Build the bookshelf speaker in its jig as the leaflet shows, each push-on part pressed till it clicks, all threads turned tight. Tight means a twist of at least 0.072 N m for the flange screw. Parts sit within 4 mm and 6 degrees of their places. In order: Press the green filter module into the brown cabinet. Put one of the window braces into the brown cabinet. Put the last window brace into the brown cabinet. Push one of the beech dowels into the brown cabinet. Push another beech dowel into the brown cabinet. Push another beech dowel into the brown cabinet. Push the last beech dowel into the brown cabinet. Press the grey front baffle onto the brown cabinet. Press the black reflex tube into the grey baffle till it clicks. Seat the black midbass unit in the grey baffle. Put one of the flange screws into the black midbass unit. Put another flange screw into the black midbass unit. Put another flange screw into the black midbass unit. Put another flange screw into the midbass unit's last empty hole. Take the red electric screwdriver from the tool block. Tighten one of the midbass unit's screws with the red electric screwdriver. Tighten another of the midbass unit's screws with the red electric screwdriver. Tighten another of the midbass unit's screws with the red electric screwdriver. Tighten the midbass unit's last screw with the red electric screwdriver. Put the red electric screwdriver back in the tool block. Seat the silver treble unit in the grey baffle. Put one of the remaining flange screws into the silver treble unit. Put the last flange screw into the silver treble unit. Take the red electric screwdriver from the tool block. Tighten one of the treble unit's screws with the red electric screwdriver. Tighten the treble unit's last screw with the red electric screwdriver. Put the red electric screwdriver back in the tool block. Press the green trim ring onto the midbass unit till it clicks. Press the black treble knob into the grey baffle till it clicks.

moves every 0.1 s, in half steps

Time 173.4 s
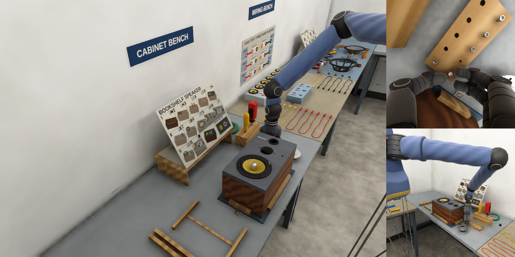C535 R590718505500600500600500497014t500481659i515517660m485517660e670566539

R500496498
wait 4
R500496498
hold
R500496498
hold
hold
Rt500506500i500495500m500496500
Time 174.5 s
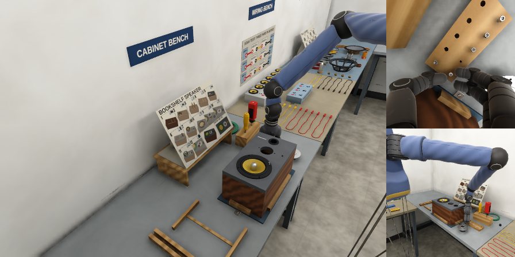C535 R590718505500600500600500497014t500481659i515517660m485517660e670566539

hold
Rt500505500i500495500m500495500
Rt500504500i500495500m500495500
Rt500503500i500495500m500495500
Rt500504500i500495500m500495500
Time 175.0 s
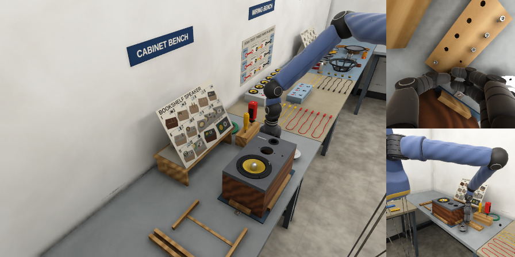C535 R590718505500600500600500497000t500488659i515510660m485510660e670566539

Rt500500499i500500499m500501500
Rt500501498i500499499m500500499
Rt500502498i500498498
Ri500497499m500498499
hold
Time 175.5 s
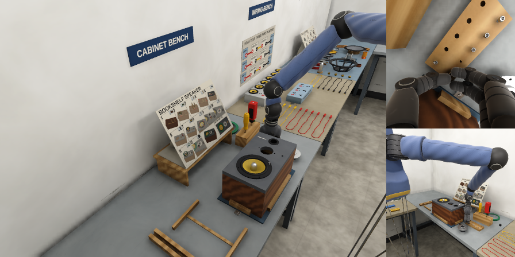C535 R590718505500600500600500497000t500489658i515510659m485508659e670566539

R500490498
R500478498
R501460496t500502499
R503442494
R503422494e526464504
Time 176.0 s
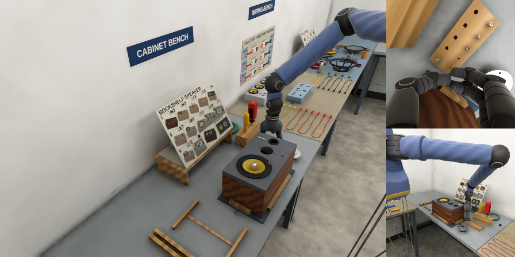C535 R590708505500600500600500497000t500489658i515510660m485508659e673563540

R502408490
R503398484
R506396477
R506398466e518464501
R502402456e504464499
